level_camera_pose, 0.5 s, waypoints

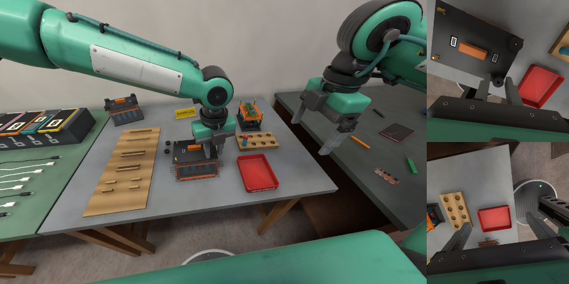R 246 242 276, 0 100 0, 14 -1 -99, 110. L 0 339 295, 0 100 0, 94 0 35, 29. Base. Head -8 45. Camera 457, 0 71 71, 100 0 0
R561560319500600500514499401110 L500585324500600500594500535029 B500500500 E500500

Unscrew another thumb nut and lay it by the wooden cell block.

R562560319 L500585324500600501566501425029 E501500
